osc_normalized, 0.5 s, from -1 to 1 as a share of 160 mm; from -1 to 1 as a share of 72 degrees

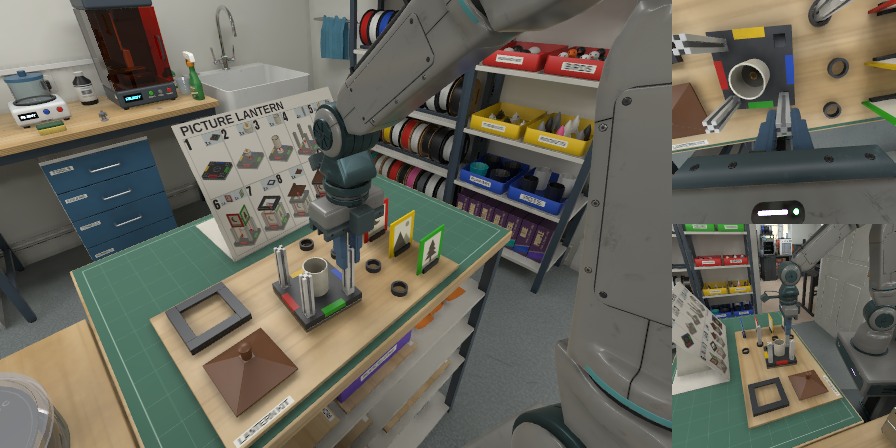R 449 35 112, 0 -1 -100, 20 -98 1, 15. Camera 49 236 492, 75 -34 -57, -43 -90 -2

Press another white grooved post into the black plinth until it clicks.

[0.001, 0.003, -0.074, 0.000, 0.000, 0.000, 0.99]
